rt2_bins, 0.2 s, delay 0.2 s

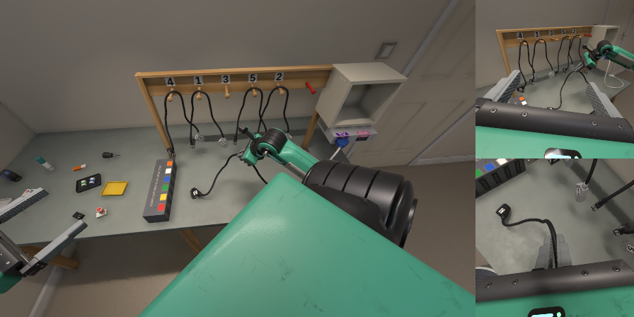R 440 -436 255, 65 -3 -76, 27 -93 26, 8. L 471 71 470, 24 -97 -7, -96 -23 -16, 110. Camera 107 -58 803, 45 -48 -75, -73 -68 0

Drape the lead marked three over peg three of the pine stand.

0 143 122 161 117 125 136 255 128 128 128 128 128 128 0
